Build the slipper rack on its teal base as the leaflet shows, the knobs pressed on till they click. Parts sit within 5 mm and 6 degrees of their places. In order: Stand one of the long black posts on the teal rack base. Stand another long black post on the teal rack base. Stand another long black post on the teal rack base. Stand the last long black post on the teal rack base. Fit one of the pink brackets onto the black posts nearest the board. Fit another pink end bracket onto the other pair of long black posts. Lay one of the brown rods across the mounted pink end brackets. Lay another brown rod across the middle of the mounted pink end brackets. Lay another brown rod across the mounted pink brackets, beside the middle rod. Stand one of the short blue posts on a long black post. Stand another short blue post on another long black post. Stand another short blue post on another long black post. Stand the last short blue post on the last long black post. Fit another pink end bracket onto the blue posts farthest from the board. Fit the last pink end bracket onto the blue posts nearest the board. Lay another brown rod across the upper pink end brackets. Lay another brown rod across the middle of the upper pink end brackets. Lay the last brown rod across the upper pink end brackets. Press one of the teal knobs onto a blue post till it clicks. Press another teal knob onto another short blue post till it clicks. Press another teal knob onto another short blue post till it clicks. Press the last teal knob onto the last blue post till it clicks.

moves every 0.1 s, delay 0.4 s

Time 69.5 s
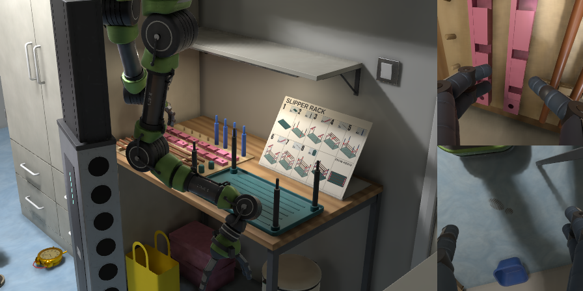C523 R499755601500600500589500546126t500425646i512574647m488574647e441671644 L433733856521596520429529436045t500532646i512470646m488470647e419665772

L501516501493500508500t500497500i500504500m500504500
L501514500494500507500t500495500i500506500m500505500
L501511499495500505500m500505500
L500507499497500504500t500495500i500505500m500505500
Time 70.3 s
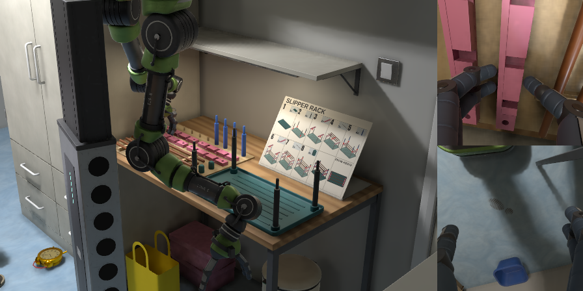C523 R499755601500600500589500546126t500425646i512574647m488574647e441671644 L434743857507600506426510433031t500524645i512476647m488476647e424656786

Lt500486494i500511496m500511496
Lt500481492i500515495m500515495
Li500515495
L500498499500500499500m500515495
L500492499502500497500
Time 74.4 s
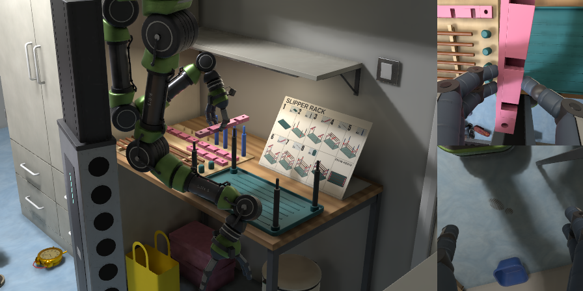C523 R499755601500600500589500546126t500425646i512574647m488574647e441671644 L493691746497599511564511424024t500521644i512479646m488479646e410674732

hold
L499499499
hold
L498499501
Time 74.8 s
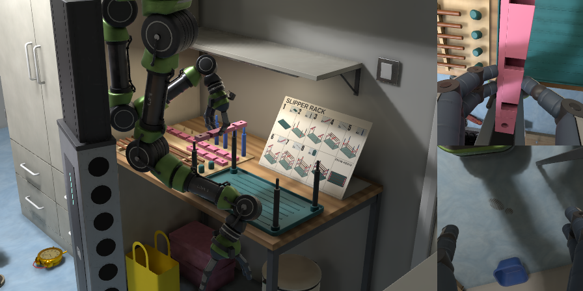C523 R499755601500600500589500546126t500425646i512574647m488574647e441671644 L492692741494600507567509426024t500521644i512479646m488479646e409674732

L493500507
L488502513
L484504517501499500500
L483505518
L486508514
L491510509
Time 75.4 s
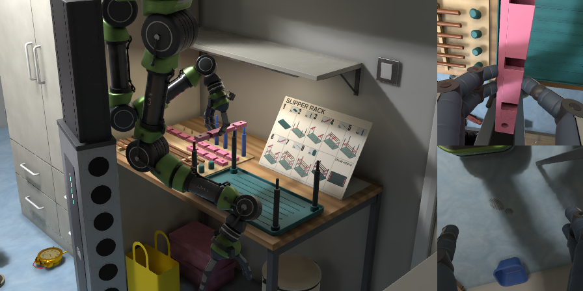C523 R499755601500600500589500546126t500425646i512574647m488574647e441671644 L491692741494600507567509426024t500521644i512479646m488479646e408674732

L495514504
L497517501
L499519500
L499520500
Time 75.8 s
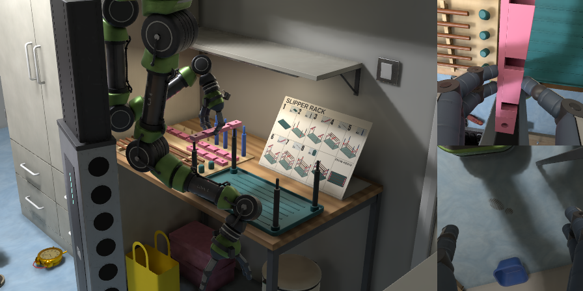C523 R499755601500600500589500546126t500425646i512574647m488574647e441671644 L487694746494600507567509427024t500521644i512479646m488479646e404673730

L499519500
L499518500
L499513500
hold
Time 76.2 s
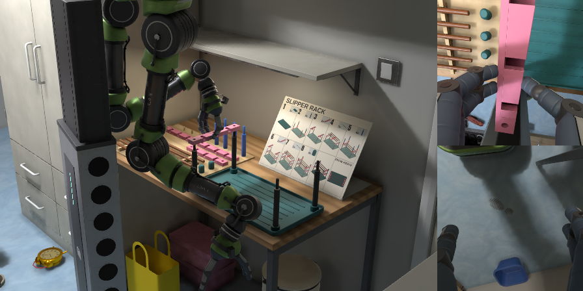C523 R499755601500600500589500546126t500425646i512574647m488574647e441671644 L486699747494600507567510426024t500521644i512479646m488479646e402673729

hold
hold
hold
hold
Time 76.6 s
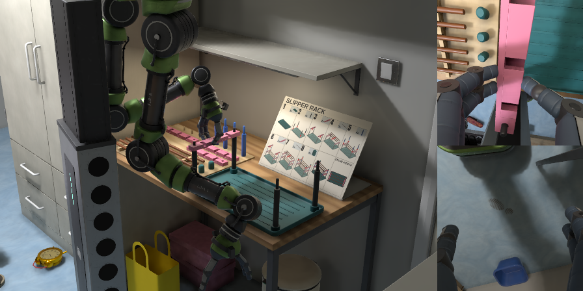C523 R499755601500600500589500546126t500425646i512574647m488574647e441671644 L486705747494600507567510427024t500521644i512479646m488479646e400673728

hold
L499500500
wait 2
Lt500492498i500508498m500508498
Lt500499500i500500501m500501500
Lt500501500i500498500m500498500
L500500500t500502500i500497500m500497500
Lt500503500i500497500m500496500
Lt500506500i500494500m500494500
Lt500506500
hold
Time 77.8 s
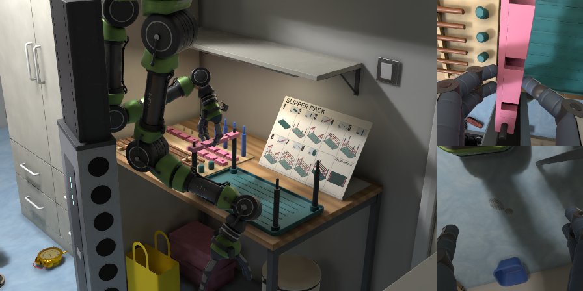C523 R499755601500600500589500546126t500425646i512574647m488574647e441671644 L486705747494600508567510427029t500523645i512477647m488477647e400673728

L499497499
L500489499t500501501
L500479499t500503501i500498500m500498500
L500474502500499500500
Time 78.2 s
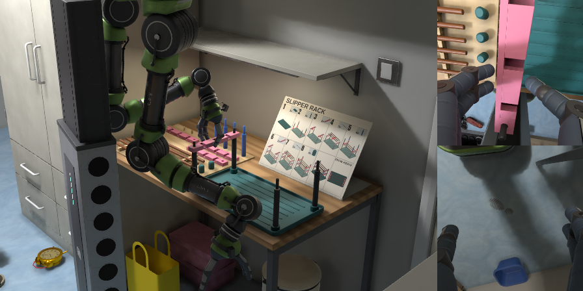C523 R499755601500600500589500546126t500425646i512574647m488574647e441671644 L486705747494600508567510427040t500529645i512472647m488472647e400673728

L498474506500497500500t500502500
L495481517500493500500
L491489529500489499500
L487498543500483498500
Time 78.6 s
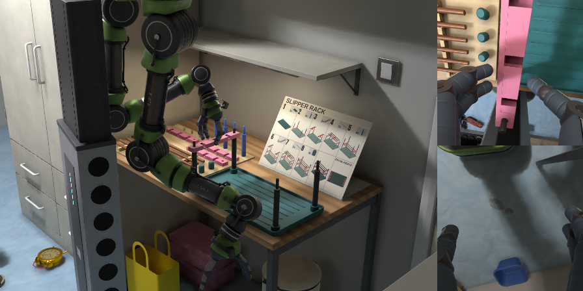C523 R499755601500600500589500546126t500425646i512574647m488574647e441671644 L486700747494600508567509427044t500531646i512470647m488470647e402673729

L483504554500479497500
L481509561500476497500
L480514564500475497500
L480518566500474498500
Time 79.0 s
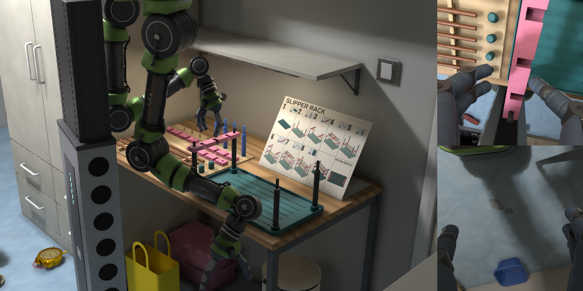C523 R499755601500600500589500546126t500425646i512574647m488574647e441671644 L485696754494600507574509434046t500532646i512470647m488469647e403673729

L480521566501473498500
L481523566501473498500
L481524566501473498500
L480525566501473498500
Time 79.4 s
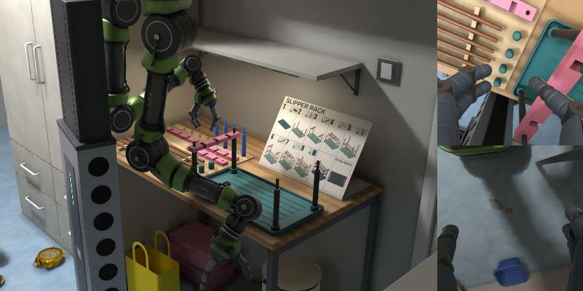C523 R499755601500600500589500546126t500425646i512574647m488574647e441671644 L479699773496600504589505455046t500532646i512470647m488469647e404673726

L480525566501473499500
L480526566501473499500
L481526565500473499500
L481526565500473498500
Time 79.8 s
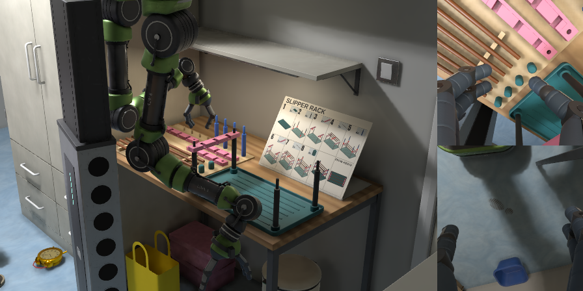C523 R499755601500600500589500546126t500425646i512574647m488574647e441671644 L473707794497600503598503483046t500532646i512470647m488469647e408674728

L480526565500473498500
L480527565500473499500
L481527565500473499500
L481527565500473499500
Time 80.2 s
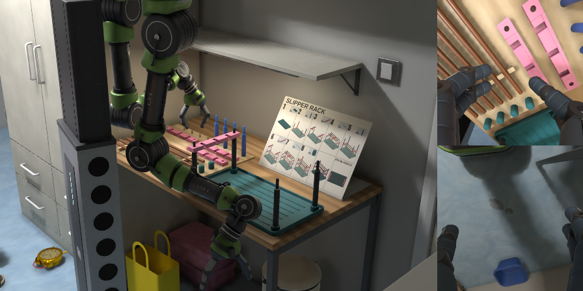C523 R499755601500600500589500546126t500425646i512574647m488574647e441671644 L467715814498600502599502511046t500532646i512470647m488469647e413674735

L481527564500473499500
L482525560500475499500
L484523555501477500500
L488518544501482500500
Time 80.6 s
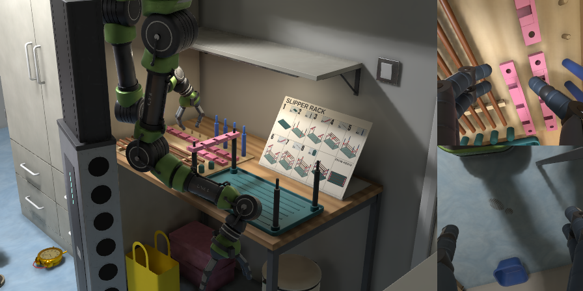C523 R499755601500600500589500546126t500425646i512574647m488574647e441671644 L461723834499600500592501539046t500532646i512470647m488469647e416673746

L491513532501486500500
L495507518
L497503508
hold
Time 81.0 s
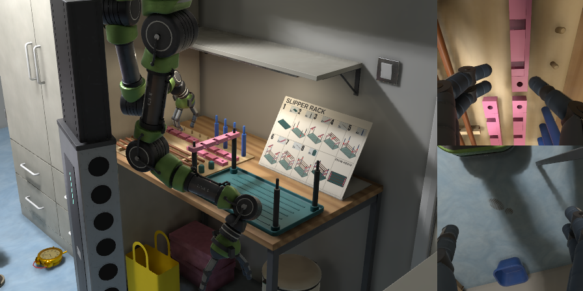C523 R499755601500600500589500546126t500425646i512574647m488574647e441671644 L456731852500600499579501561046t500532646i512470647m488469647e419670759

hold
hold
hold
hold
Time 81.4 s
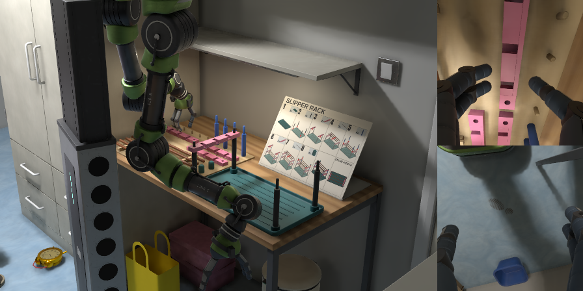C523 R499755601500600500589500546126t500425646i512574647m488574647e441671644 L455733857500600500575500567046t500532646i512470647m488469647e419669762

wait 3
L500510499500499500500t500497500i500502500m500502500
L500521499t500493499i500506499m500505499
L500528499500499499500t500495500i500506500m500505500
L500527499t500495500i500505500m500505500
L499519499t500496500i500505500m500504500
Lt500495500i500505500m500504500
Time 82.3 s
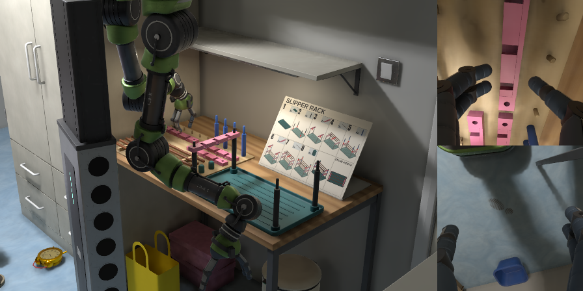C523 R499755601500600500589500546126t500425646i512574647m488574647e441671644 L455736857500600500574500567042t500530645i512471647m488471646e420668763

Lt500495500i500505500m500504500
Lt500496500i500505500m500504500
Lt500501500i500500499m500504500
Lt500496499i500503499m500502500
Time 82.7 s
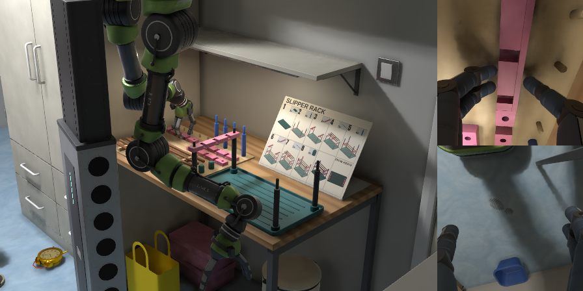C523 R499755601500600500589500546126t500425646i512574647m488574647e441671644 L455743857501600500574500567030t500524645i512477647m488476646e420668764

Lt500488496i500509497m500507498
L500500499t500481493i500514496m500512496
L500498499t500480492i500516495m500514495
L500490499
L500482498500501501500t500482493m500514495
L503475493501502501500
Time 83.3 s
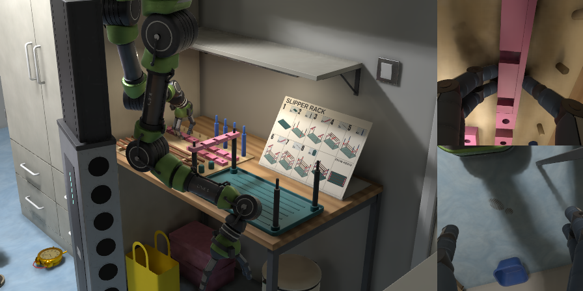C523 R499755601500600500589500546126t500425646i512574647m488574647e441671644 L455743857501600500574500567025t500521645i512479646m488479646e420668764

L506472486501504500500
L512470473500507500500
L518469462500510500500
L523466453499513500500
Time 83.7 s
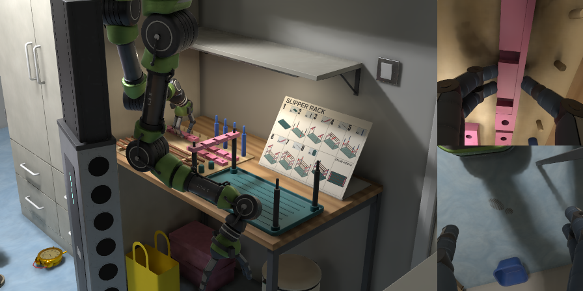C523 R499755601500600500589500546126t500425646i512574647m488574647e441671644 L455739856500600500575500567024t500520645i512479646m488479646e420668763

L525464446499514500500
L527463443499515500500
L528463440499515500500
L528464440499515499500
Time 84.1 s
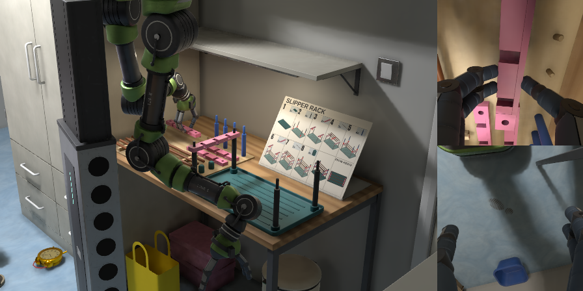C523 R499755601500600500589500546126t500425646i512574647m488574647e441671644 L460730847500600500580500560024t500520645i512479647m488479646e419671754

L528465439499516499500
L528466439499516499500
L529467438499516500500
L529469438499516500500
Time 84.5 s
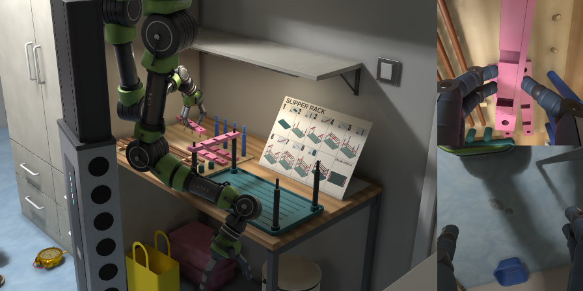C523 R499755601500600500589500546126t500425646i512574647m488574647e441671644 L469719829500600500589500546024t500520645i512479647m488479646e417673744

L530470437499516500500
L530471437499516499500
L530473437499516499500
L531474436499516499500
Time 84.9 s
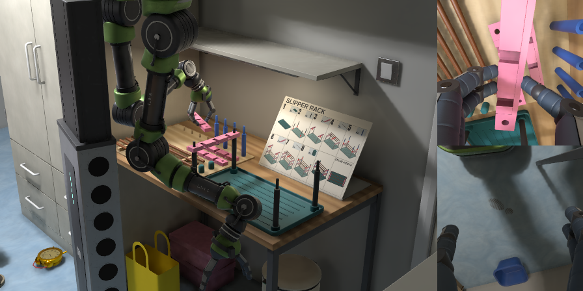C523 R499755601500600500589500546126t500425646i512574647m488574647e441671644 L478709810500600499595500530024t500520645i512479647m488479646e414674736

L531476436499516499500
L531478435499516499500
L532480435499517499500
L532482434499517499500
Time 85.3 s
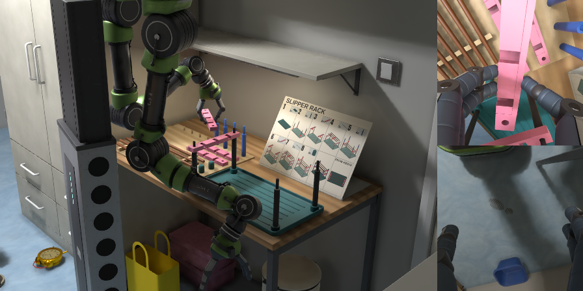C523 R499755601500600500589500546126t500425646i512574647m488574647e441671644 L488700791500600499599500514024t500520645i512479647m488479646e412674733

L533484434499517499500
L533486434499516500500
L534487434500516499500
L534489433500516499500
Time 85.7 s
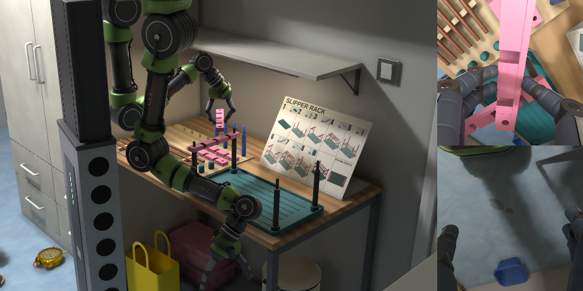C523 R499755601500600500589500546126t500425646i512574647m488574647e441671644 L498694771500600499600500496024t500520645i512479647m488479646e412674733

L534491433500516499500
L534493433500516500500
L534495433500516500500
L534497433500516500500
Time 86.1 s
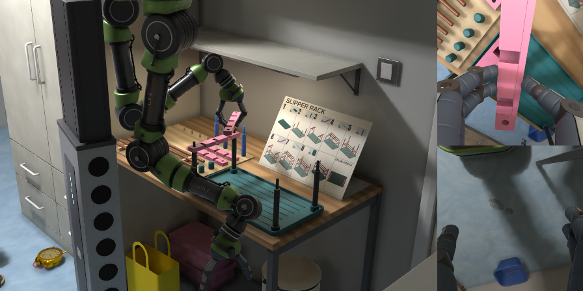C523 R499755601500600500589500546126t500425646i512574647m488574647e441671644 L509690751500600499598500479024t500520645i512479647m488479646e417674734

L534498433500516499500
L534499433500516499500
L534500433500516499500
L533502433500516500500
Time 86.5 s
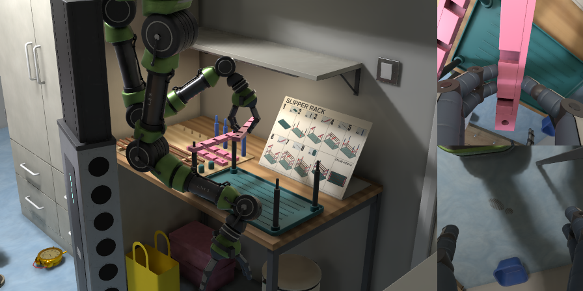C523 R499755601500600500589500546126t500425646i512574647m488574647e441671644 L520688731500600500593500462024t500520645i512479647m488479646e427672733

L533503433499516500500
L533504433499516500500
L533505435499515499500
L530506439500514499500t500483494m500515495
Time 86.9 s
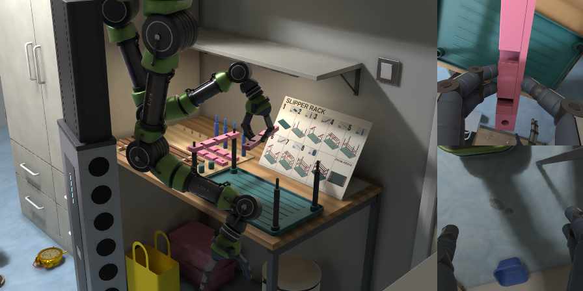C523 R499755601500600500589500546126t500425646i512574647m488574647e441671644 L531689710500600500585500447024t500520645i512479647m488479646e438670729

L527506445500513499500
L521504456500510499500
L515503468499508500500
L509501481
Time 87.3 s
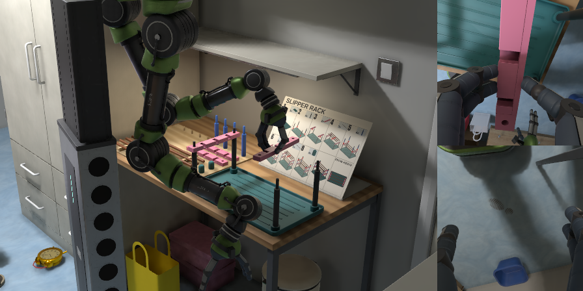C523 R499755601500600500589500546126t500425646i512574647m488574647e441671644 L541690690499600500575501434024t500520645i512479647m488479646e450665722

hold
hold
L499499500500500499500
L498499500
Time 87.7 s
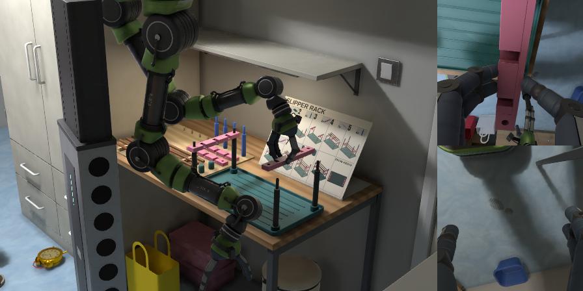C523 R500755601500600500589500546126t500425646i512574647m488574647e441671644 L547692678499600500568501427024t500521645i512479647m488479646e457661717

hold
L499500499
L505500493501500500500
L511501486502500500500
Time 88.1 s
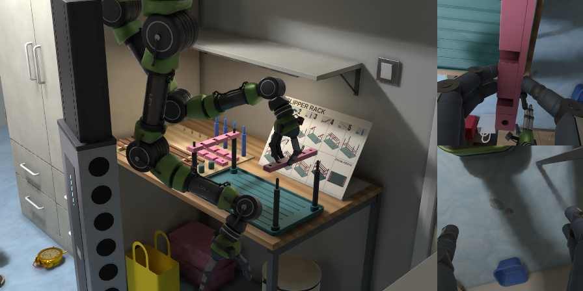C523 R499755601500600500589500546126t500425646i512574647m488574647e441671644 L548692677500600500567500426024t500521645i512479647m488479646e458660717

L515502481503500499500
L515504481503500499500
L510507487
L505510492
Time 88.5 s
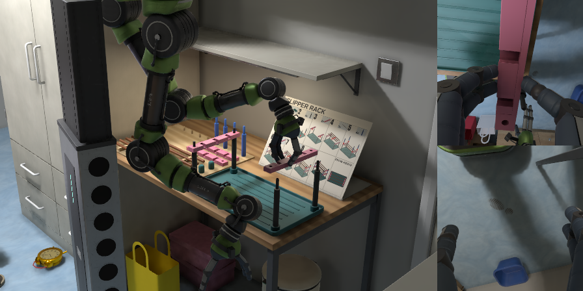C523 R499755601500600500589500546126t500425646i512574647m488574647e441671644 L549692675500600501567501426024t500521645i512479647m488479646e459659716

L501513497
L500516500
L499518501
L499519501
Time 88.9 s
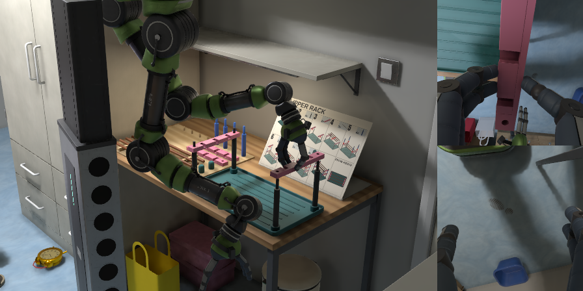C523 R500755601500600500589500546126t500425646i512574647m488574647e441671644 L553695670500600504567503426024t500521645i512479647m488479646e463656712

L499519500
L499517500
L498512500
hold
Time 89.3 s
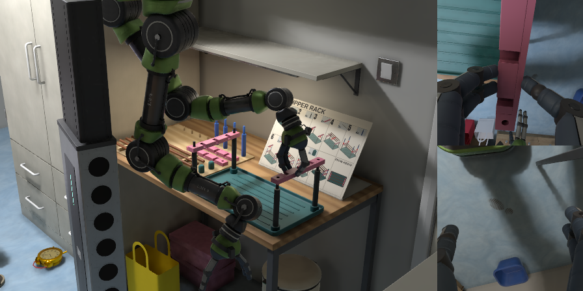C523 R499755601500600500589500546126t500425646i512574647m488574647e441671644 L554700670500600504567502426024t500521645i512479647m488479646e462656712

hold
hold
hold
hold
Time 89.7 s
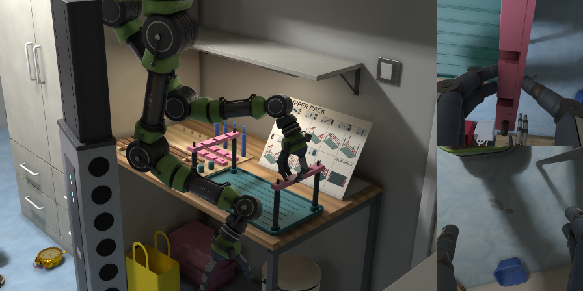C523 R499755601500600500589500546126t500425646i512574647m488574647e441671644 L554705670500600504568502426024t500521645i512479647m488479646e462657713

L498500501
L498500502
hold
Li500516494m500516494
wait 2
Lt500491498i500508498m500508498
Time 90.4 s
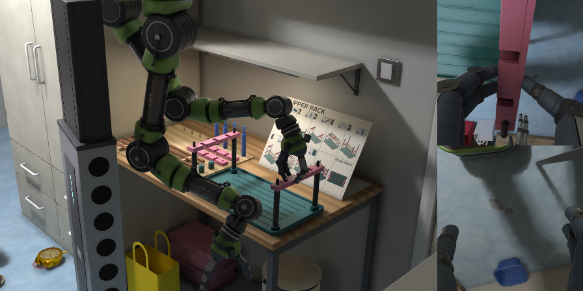C523 R499755601500600500589500546126t500425646i512574647m488574647e441671644 L554705670500600503568502426024t500521645i512479647m488479646e461657713

Lt500499500i500500501m500500501
Lt500501500i500498500m500498500
Lt500502500i500497500m500497500
Lt500504499i500497499m500497499
Lt500507500i500494500m500494500
L499499500
hold
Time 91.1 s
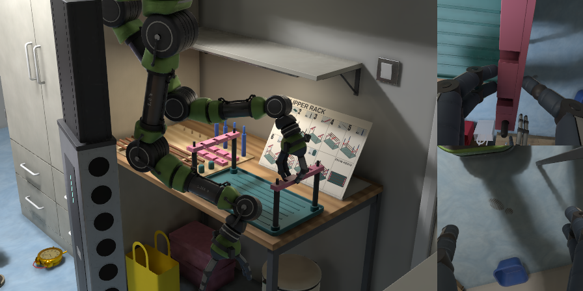C523 R499755601500600500589500546126t500425646i512574647m488574647e441671644 L553705670500600503568502426029t500523645i512477647m488477647e461657713

hold
hold
hold
hold
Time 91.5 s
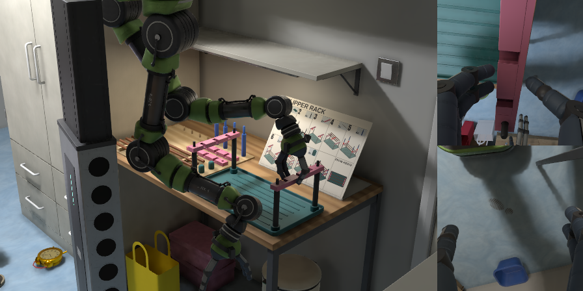C523 R499755601500600500589500546126t500425646i512574647m488574647e441671644 L554705670500600504568502426041t500529645i512472647m488472647e461657713

R499497500 L499497501
R499492500e501492500 L499491501e501491499
R499483500e501484500 L499483501e501483499
R499474500e500476500 L499473500e501475499
R499466500e499472500 L498466500e501471499
R499465500e499470500 L498465500e501470499
R499467500e500470500 L498467500e501469499
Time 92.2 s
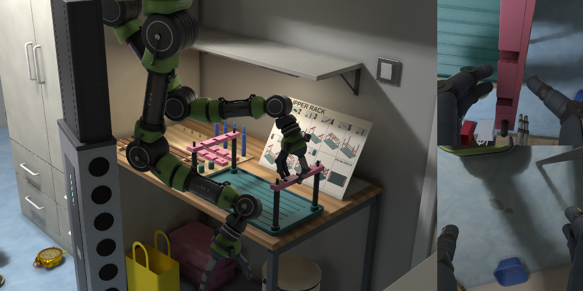C523 R499753601500600500589500546126t500425646i512574647m488574647e441669644 L554703670500600504568502426041t500529645i512471647m488471647e461655713

R499470501e500470500 L498469501e501469499
R499470501e500470500 L499469501e501469500
R499469501e500470500 L499469501e501469500
R499471500e501470500 L499471501e501470500
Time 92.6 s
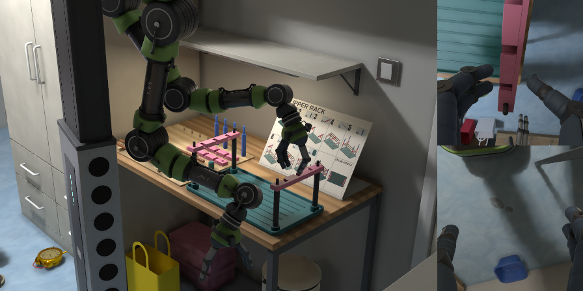C523 R500743601500600500589500546126t500425646i512574647m488574647e441660644 L554693670500600504568502426041t500529645i512471647m488471647e461646713

R499476500e502471499 L498476500e500470500
R499485500 L498485500
hold
hold
